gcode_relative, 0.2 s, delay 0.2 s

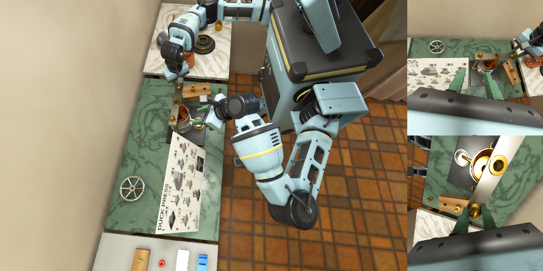R 506 -68 1039, 0 0 -100, 89 46 0, 27. L 422 203 1198, 60 -28 -75, -42 -91 0, 42. Base. Camera 427 522 1801, -3 -37 -93, -100 8 0

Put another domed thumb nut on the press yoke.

T1 G91 G1 X0.0 Y0.0 Z0.0 A0.1 B-0.1 C-23.9 S23.6
